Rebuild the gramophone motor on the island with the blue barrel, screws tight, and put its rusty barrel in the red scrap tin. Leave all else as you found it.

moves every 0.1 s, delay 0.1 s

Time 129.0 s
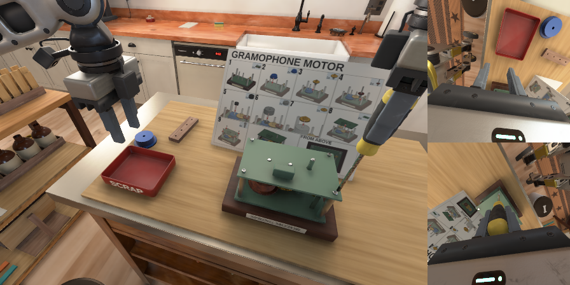C541 R560546303501600499414500448029e607496249 L459563325500600500530500596039e395527297 E518541

R499500500500560500500
R500500500500560500500
R500499500500560500500
R500499500500560500500
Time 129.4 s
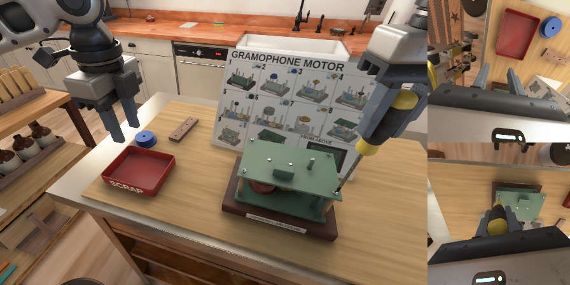C541 R560546303499600498403500524029e605492247 L459563325500600500530500596039e395527297 E518541

R500500500500560500500e493486492
R500500500500560500500
R500500500500560500500
R500500500500556500500
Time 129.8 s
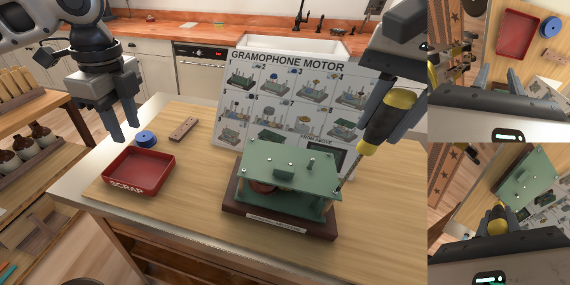C541 R560546303498600499458500591029e602486244 L459563325500600500530500596039e395527297 E518541

R500500500500536500500
hold
R500499500500502500500
hold
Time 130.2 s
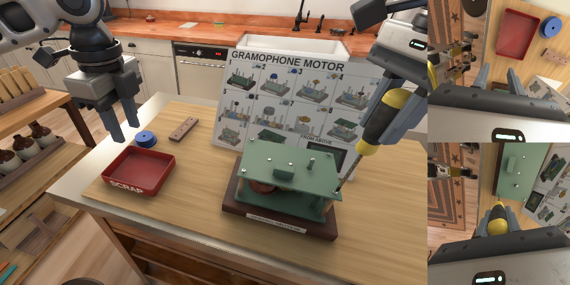C541 R560546303498600500488500599029e600484243 L459563325500600500530500596039e395527297 E518541

R500500500
R500504500
R500508500500496500500
R500506500500476500500e503505503
R500502500500453500500
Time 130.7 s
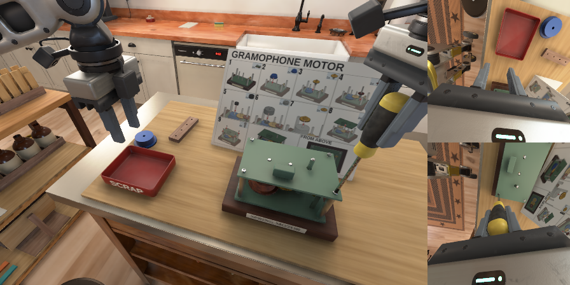C541 R560547303499600500465500594029e601485244 L459563325500600500530500596039e395527297 E518541

R500502500500441500500
R501502500499439500500
R501502500499439500500e508514507
R501502499500439500500
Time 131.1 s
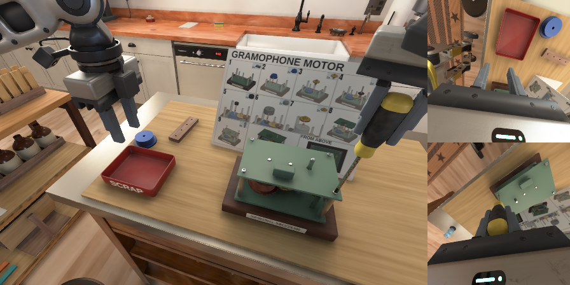C541 R560547303499600499409500542029e605491247 L459563325500600500530500596039e395527297 E518541

R500502499500439500500
R501502500499439500500e505512506
R501502500499439500500
R501502500500439500500
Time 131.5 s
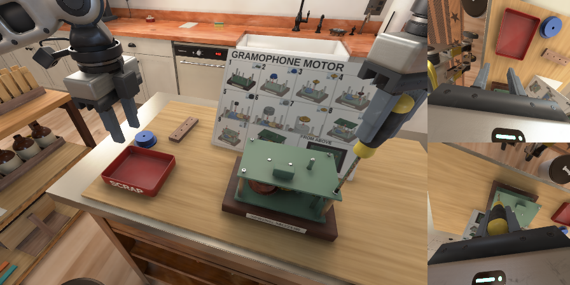C541 R560547303500600499410500456029e607496249 L459563325500600500530500596039e395527297 E518541

R501502499500439499500
R501502500500439499500e503510505
R501502500499439499500
R501502500499439499500
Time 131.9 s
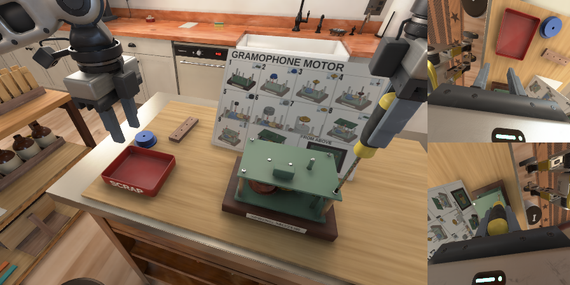C541 R560547303501600500479500402029e609501252 L459563325500600500530500596039e395527297 E518541

R501502500500440500500e503511504
R501502500500439500500
R501502500500439499500
R501502501500439499500e502510504
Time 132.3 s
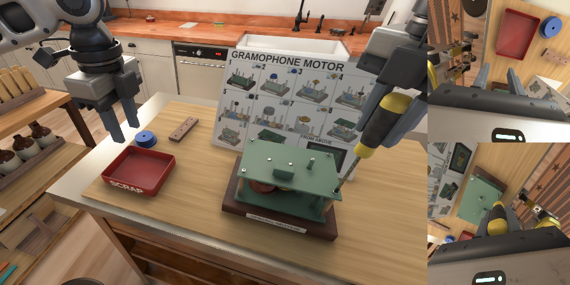C541 R560547303501600501563500422029e610506253 L459563325500600500530500596039e395527297 E518541

R501502501500439499500
R501502501500439500500
R500502501500439500500e502509503
R500502500500443499500
